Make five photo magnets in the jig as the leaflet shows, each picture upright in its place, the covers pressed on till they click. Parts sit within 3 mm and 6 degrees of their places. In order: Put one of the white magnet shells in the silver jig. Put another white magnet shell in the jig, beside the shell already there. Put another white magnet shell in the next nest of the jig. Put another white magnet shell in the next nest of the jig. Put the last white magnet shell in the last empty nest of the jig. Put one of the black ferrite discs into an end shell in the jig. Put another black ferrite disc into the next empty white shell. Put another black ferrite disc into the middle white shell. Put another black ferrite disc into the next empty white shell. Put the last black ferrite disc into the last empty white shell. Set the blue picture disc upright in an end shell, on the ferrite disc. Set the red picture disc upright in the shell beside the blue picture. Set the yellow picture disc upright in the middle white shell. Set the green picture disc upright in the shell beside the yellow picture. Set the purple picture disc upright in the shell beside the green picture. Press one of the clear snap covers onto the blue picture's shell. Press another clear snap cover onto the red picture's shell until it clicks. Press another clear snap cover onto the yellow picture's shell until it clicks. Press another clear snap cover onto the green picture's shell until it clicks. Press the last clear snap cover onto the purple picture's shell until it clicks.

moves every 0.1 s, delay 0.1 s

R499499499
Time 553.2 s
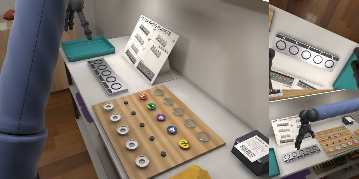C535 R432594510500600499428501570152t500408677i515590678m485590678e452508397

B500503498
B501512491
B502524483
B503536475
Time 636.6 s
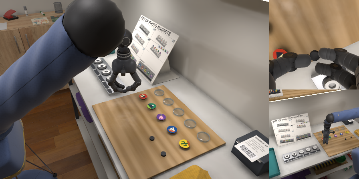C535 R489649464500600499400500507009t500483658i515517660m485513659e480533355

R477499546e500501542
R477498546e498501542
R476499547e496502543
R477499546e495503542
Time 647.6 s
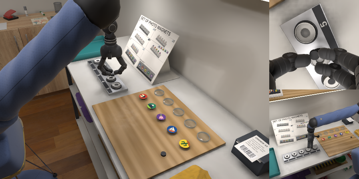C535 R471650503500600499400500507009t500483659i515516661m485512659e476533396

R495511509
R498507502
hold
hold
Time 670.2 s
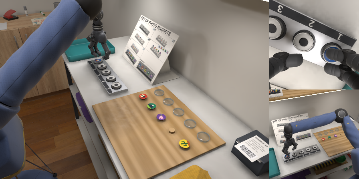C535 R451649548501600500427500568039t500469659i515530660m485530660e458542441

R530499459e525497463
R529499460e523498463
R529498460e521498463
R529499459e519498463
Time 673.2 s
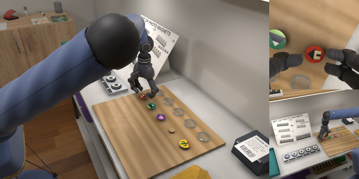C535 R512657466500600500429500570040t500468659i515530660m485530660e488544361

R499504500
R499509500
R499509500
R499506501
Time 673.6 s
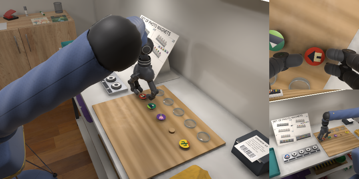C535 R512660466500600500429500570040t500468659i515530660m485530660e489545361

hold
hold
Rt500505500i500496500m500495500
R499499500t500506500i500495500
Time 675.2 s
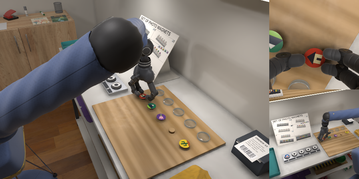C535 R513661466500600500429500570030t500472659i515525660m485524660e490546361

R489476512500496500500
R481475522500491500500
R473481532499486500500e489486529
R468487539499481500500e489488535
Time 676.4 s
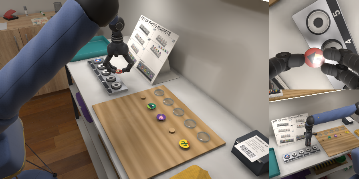C535 R478649509500600500400500507030t500472659i515525660m485524660e475533399

R466499542501479500500e479497539
R466499540501480500500e479499538
R465500541501480500500
R466501541501480500500
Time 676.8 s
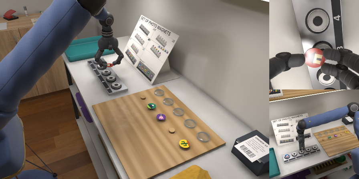C535 R464649527500600499403500475030t500472659i515525660m485524660e465531417

R470506536500480500500
R476510529500481500500
R485513518501484500500
R493513508501488500500
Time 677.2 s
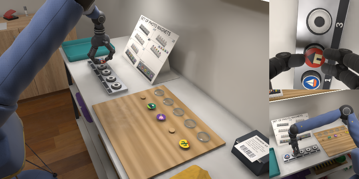C535 R452653542500600499415499448030t500472659i515525660m485524660e455533433

R498507501
R499501499501499500500
hold
hold
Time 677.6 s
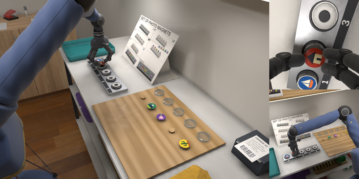C535 R451656543500600500419500441030t500472659i515525660m485524660e455534435

hold
hold
R500500500
R500500499
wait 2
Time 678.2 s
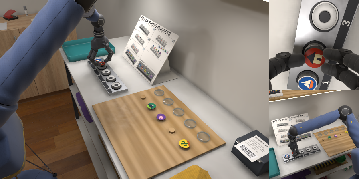C535 R452656543500600500419500441030t500472659i515525660m485524660e455534434

hold
R499502500
R499505500e500502503
R499505500
R499503500
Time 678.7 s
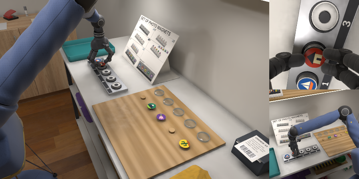C535 R452657542500600500419500441030t500472659i515525660m485524660e455534435

R499502500t500501500i500499500m500499500
Rt500499500i500501500m500501500
Rt500497500i500502500m500502500
Rt500496500i500504500m500504500
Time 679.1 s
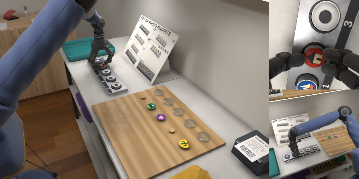C535 R452659542500600500419500441030t500472659i515525660m485524660e456535435

Ri500504500
hold
hold
hold
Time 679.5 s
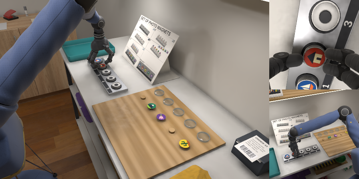C535 R452659542500600500419500441037t500469659i515528660m485527660e456535435

Ri500501500
hold
hold
Rm500501500
R499497500
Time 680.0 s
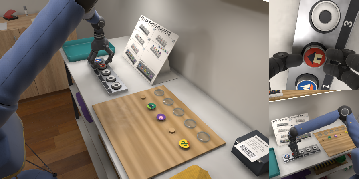C535 R452659542500600500419500441038t500468659i515529660m485528660e456535435

R499491499
R500483497t500501500m500501500
R508479487500499500500
R516480474t500500499i500501500m500502500
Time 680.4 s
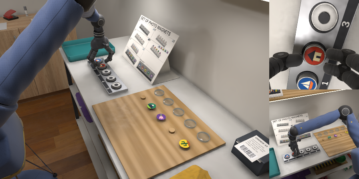C535 R452655542500600500419500441038t500468659i515529660m485528660e455533434

R523486463
R527493458m500501500e516491462
R528497456e516493462
R528498455e516495461
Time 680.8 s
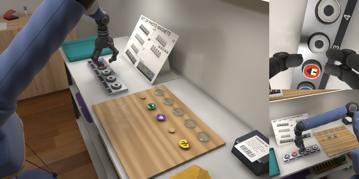C535 R461649527500600501420500441039t500468658i515530660m485530660e460528419

R528499456e515496462
R528499457
R528499458
R528499457499499499500
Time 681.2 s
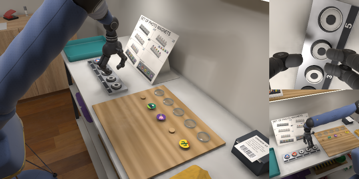C535 R474649507500600501420500441039t500468658i515530660m485530660e467525400

R527499457e507497464
R528498456e506497463
R528499456e507499463
R528499457e506501464
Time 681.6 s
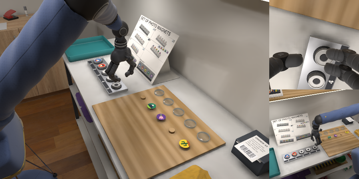C535 R487649488500600501420500440039t500468658i515530660m485530660e471524382

R528499456e512509461
R528499456499499500500e516515459
R528499457e518520459
R528499457e516520460
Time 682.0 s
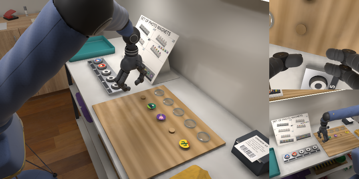C535 R500649468500600501420500439039t500468658i515530660m485530660e475527363

R528499456
R527498457
R527498457
R528498456e498505469
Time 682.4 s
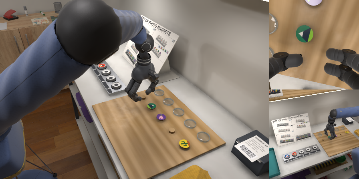C535 R512649448499600501421500439039t500468658i515530660m485530660e479533345

R528499457e497504471
R528499457499499499500e497505472
R528498457e502514469
R528498456e506521468
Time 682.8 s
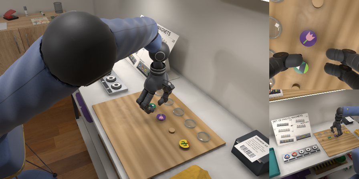C535 R525649428500600501421500439039t500468658i515530660m485530660e477536331

R529499456e503518471
R528499457e499510477
R527499458e497508480
R526502459e498508482
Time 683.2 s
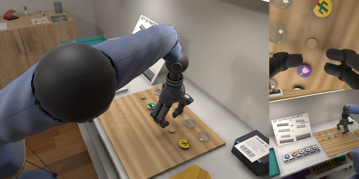C535 R538649408499600501421500438039t500468658i515530660m485530660e478542317

R524508463e500510485
R520512469499499499500
R511514482
R504512493
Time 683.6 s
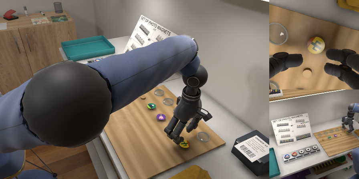C535 R549653392499600500422500438039t500468658i515530660m485530660e477546310

R500506500
hold
hold
hold
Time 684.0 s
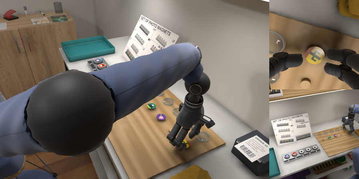C535 R550657390500600500422500438039t500468658i515530660m485530660e478548309

hold
hold
R498498501
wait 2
R499498501
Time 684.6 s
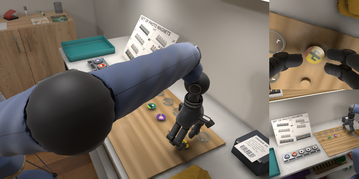C535 R550657390500600500422500438039t500468658i515530660m485530660e478548309

hold
R499499501
R499504500
R498508500
R498508500
R499506501
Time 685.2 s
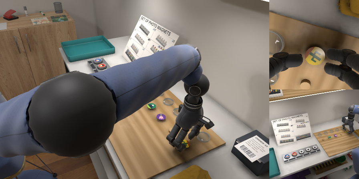C535 R550659390500600500422500438039t500468658i515530660m485530660e478549309

hold
hold
Rt500505500i500496500m500496500
Ri500495500m500495500
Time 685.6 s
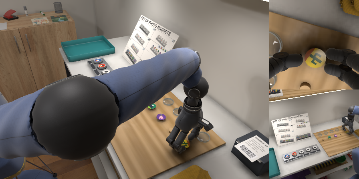C535 R550661390500600500422500438039t500468658i515530660m485530660e479550309

Rt500505500i500495500m500495500
Ri500495500m500495500
Rt500499500i500499500m500499500
R499499500t500500499i500498499m500498499
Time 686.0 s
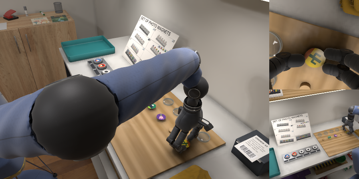C535 R550661390500600500422500438032t500472659i515526660m485526661e479550309

Ri500499499
Rt500503499i500498499m500498499
hold
hold
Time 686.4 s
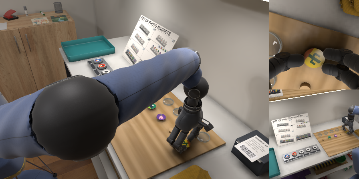C535 R550661390500600500422500438032t500471658i515525660m485525660e479550309

R498490501
R497481503500501500500
R490474512500506500500e496489507
R482474524500511500500e497487512
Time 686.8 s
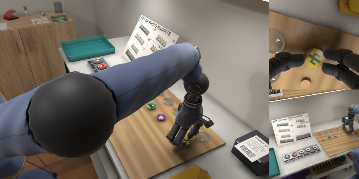C535 R549656391500600500421500439032t500471659i515525660m485525660e478549309

R475480536500518500500e502491516
R471488543500523500500e506497519
R469494545500525501500e508499521
R469497545501526501500e509500522
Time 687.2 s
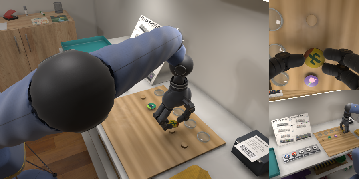C535 R538649407501600500406501465032t500471659i515525660m485525660e478544315

R468498545501526501500e510501523
R468499545501526501500e510502525
R468499545501525500500e510501527
R468498546501526500500e510502529
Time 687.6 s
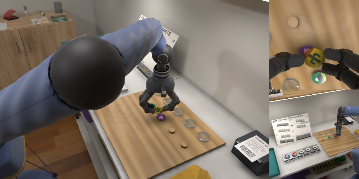C535 R525649427500600500400500504032t500471659i515525660m485525660e481543326

R468499546501526501500e510502531
R468499546501526501500e509502533
R469498545501525501500e502494535
R468499545501526501500e497488538
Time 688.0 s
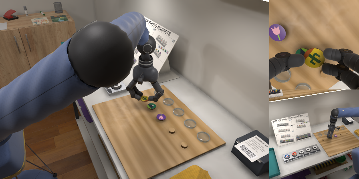C535 R512649448501600500410501543031t500471659i515525660m485525660e485542341

R468498545501526501500e499494538
R468498545501526500500e504502538
R469500544501525500500e505505538
R468499545501526501500e504505540
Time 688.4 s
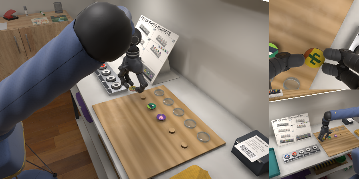C535 R498649468501600499433501574031t500471659i515525660m485525660e484538359

R468499546501526501500e503507541
R468498546501526500500e495499542
R468498545501526500500e488492543
R468498545501526501500e490498543
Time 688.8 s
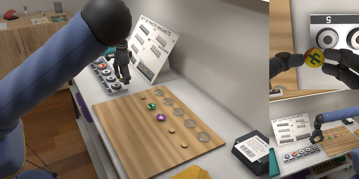C535 R485649488501600500467501594031t500471659i515525660m485525660e483538378

R469499545501525501500e495507543
R469500544501525500500e496511543
R468500545501526500500e492509544
R469501544501526500500e483499543
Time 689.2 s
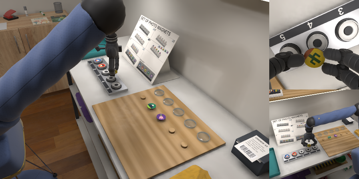C535 R471649508500600500506500600031t500471659i515525660m485525660e479538398

R471506540500526500500e484502540
R477511532501524500500e494512533
R487514519501520501500
R495513508501515501500
